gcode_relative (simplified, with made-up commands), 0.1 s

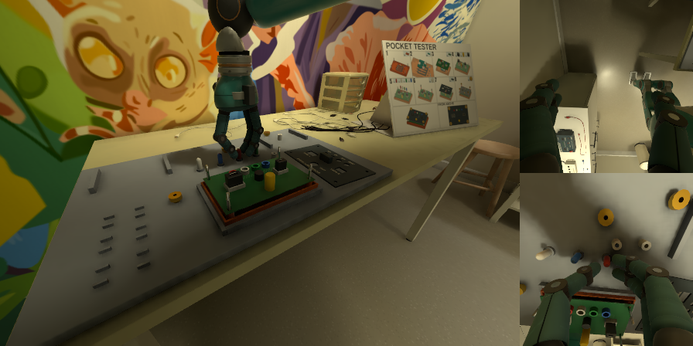R 518 -203 41, 0 0 -100, 18 -98 0, 15, tips 0 -17 146, 12 16 146, -12 16 147. L 338 506 386, 0 0 -100, 0 -100 0, 126, tips 0 75 145, 12 -74 147, -12 -74 147. Base. Head -31 31. Camera 174 -47 206, 73 -44 -51, -52 -86 0

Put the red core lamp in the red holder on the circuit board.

T1 G91 G1 X0.0 Y0.0 Z0.0 A0.0 B0.0 C0.0 S5.8
T1 M100 (middle) 0.0 -1.7 0.0
